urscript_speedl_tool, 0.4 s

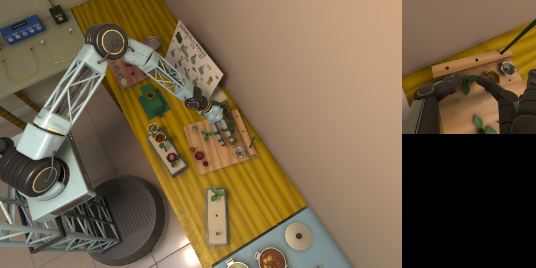R 95 1312 622, 64 77 -10, -6 -8 -100, 30, tips 0 -28 176, 30 124 157, 0 25 178, -30 125 157. Base. Camera 1401, -4 92 39, 100 4 0

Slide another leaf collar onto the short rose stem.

speedl(in_tool([-0.012, -0.008, 0.015, 0.00, 0.00, 0.00]), a=5)
rq_move(204)
set_thumb([0.000, 0.000, 0.000])
set_index([0.000, 0.000, 0.000])
set_middle([0.000, 0.000, 0.000])
set_ring([0.000, 0.000, 0.000])
set_base([0.000, 0.000, 0.000])
